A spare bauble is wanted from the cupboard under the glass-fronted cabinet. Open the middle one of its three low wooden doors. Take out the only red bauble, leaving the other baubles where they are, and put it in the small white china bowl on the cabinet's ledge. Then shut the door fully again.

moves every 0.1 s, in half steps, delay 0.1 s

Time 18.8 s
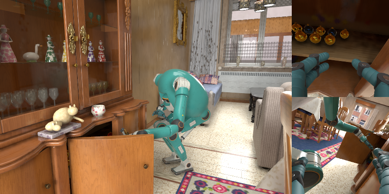C511 R535627682497508400410457499126t500425646i512574647m488574647e593594781 L443639565415537538540498592045t500532646i512470647m488469647e553614585

hold
L499500502498500499500
hold
Li500499500
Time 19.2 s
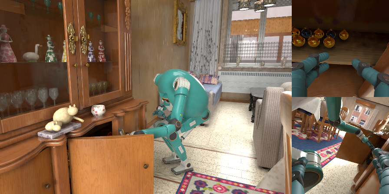C511 R535627682497508400410457499126t500425646i512574647m488574647e593594781 L441639565416537538541500591045t500532646i512470647m488469647e552613585

R499500507 L500500500t500509500i500491500m500491500
R500498518500502500500 L495500503500502500500t500516500i500484500m500485500
R499496536503504500500 L490502510500504500500
R499494556504506498500 L486502514502506501500
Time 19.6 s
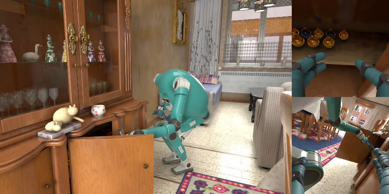C511 R535627686496508400410457500126t500425646i512574647m488574647e594591783 L440639566416538539543500591069t500544646i512458647m488458647e550613585

R499492571504508498500 L482500519502508501500m500496500
R498490578503510500500 L481500520500508500500t500501500
R497490583503512500500 L478502521499508502500
R497490586506512499500 L479504522500508503500
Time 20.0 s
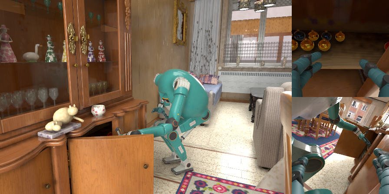C511 R535625701490511401410457505126t500425646i512574647m488574647e597582787 L436639570418537544547500588076t500547646i512454647m488455647e547612585

R494490583506510499500 L479500522502508501500
R487490580506512499500 L478500521500508500500
R480492579507516498500 L478502521500508500500
R474492577507516498500 L481502520500508500500
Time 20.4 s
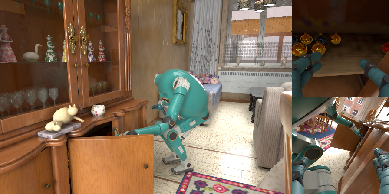C511 R532623719481516403410458511126t500425646i512574647m488574647e600570791 L431639575421536549553500585076t500547646i512454647m488454647e541610586

R466494576507518498500 L481502520500508500500
R464494576507520498500 L478502521502508501500
R465492575508520499500 L478502521502508501500
R466492570508518499500 L481502520500508500500
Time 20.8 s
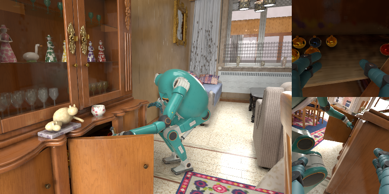C511 R524622738467523409412458521126t500425646i512574647m488574647e602562792 L426640580424535555559500581076t500547646i512454647m488454647e532607588

R469494560507516498500 L483500517500506500500
R476496548506512499500 L486500514500504500500
R486498530504508498500 L492500509500504500500
R494500513 L496500505
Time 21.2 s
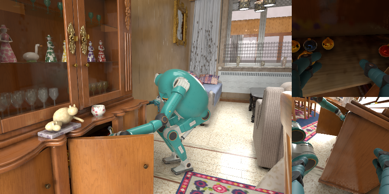C511 R518621749459528413413459527126t500425646i512574647m488574647e601560793 L423640584426534558562500578076t500547646i512454647m488454647e528604589

R499500502500502500500
hold
hold
hold
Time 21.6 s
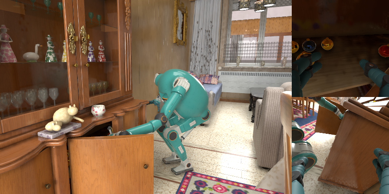C511 R518621749458528413413459528126t500425646i512574647m488574647e602560792 L423640584427535558562500578076t500547646i512454647m488454647e528604589

hold
R500504500e502508494 L501498498e505508497
R500510500e504520485 Le509518495
R500516500e504528480 Le509526495
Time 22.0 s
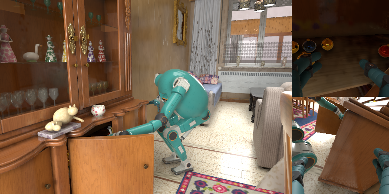C511 R518622749459528413413459528126t500425646i512574647m488574647e602561792 L423640584427535558562500578076t500547646i512454647m488454647e528604588

R500522500e504530480 L498498499e511534493
R500526500e501534480 Le512540492
R500530500e499536479 L499498502e513544490
R500534500e498538480 Le512546489
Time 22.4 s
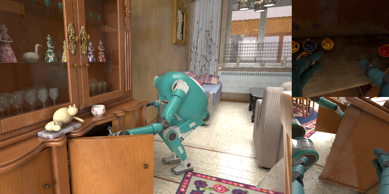C511 R518628749459528413413459528126t500425646i512574647m488574647e602570786 L423640584426535558562500579076t500547646i512454647m488454647e531614586

R500538500e498540480 Le510548488
R500538500e495542481 Le509548486
R500540500e495542481 Le506548487
R498540499e494542482 Le504546485
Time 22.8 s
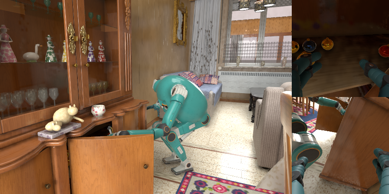C511 R518635750459528413413459528126t500425646i512574647m488574647e602577783 L423640584426535558562500579076t500547646i512454647m488454647e532622584

R498540499e495542483 Le501542486
R500538500e494540485 Le500538487
R502536501e496538486 L500500500e500536487
R500534500e496536486 Le499530489
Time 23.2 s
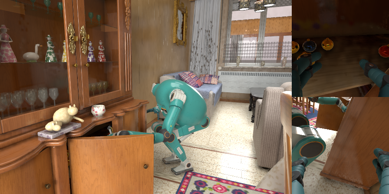C511 R518644749458528413413458528126t500425646i512574647m488574647e601586779 L423640584426535558562500579076t500547646i512454647m488454647e533632581

R500530500e496532489 Le499524492
R500528500e496528492 L500500500e498518493
R500524500e498524493 Le498514496
R500516500e498518493 Le500510497
